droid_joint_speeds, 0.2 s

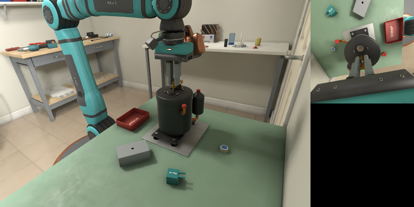R joints 21 -13 108 0 85 -89, 492 -164 203, 0 0 -100, -93 37 0, 13. Camera 572 -703 407, -24 86 -46, 97 23 -7

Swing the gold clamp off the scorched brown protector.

[0.00, 0.00, 0.00, 0.00, 0.00, 1.83, 1.00]
